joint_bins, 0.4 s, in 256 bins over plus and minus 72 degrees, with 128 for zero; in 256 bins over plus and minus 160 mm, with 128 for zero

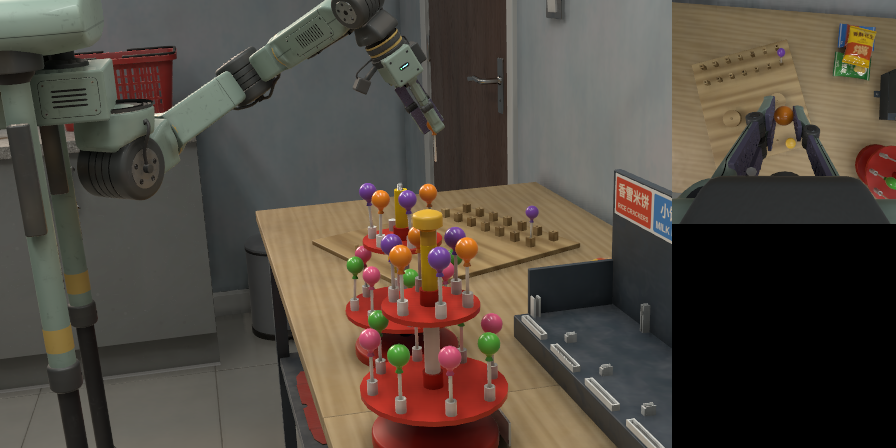R joints -51 105 63 106 95 98 119, 768 -23 273, 50 4 -86, 8 -100 -1, 22. Torso joints 621. Base. Camera 358 -1520 544, 14 95 -28, 98 -17 -6

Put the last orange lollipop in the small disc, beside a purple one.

142 137 126 132 121 133 110 37 128 128 128 128
